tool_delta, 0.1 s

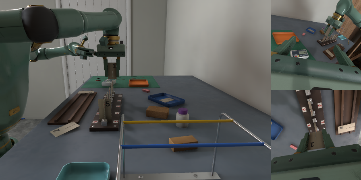R -97 127 726, 0 100 1, -100 0 -4, 36. L -242 65 1021, 72 11 -68, -66 -16 -73, 110. Camera 237, 0 26 97, 100 0 0

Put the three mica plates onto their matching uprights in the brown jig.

R502500507500499500464 L500500500
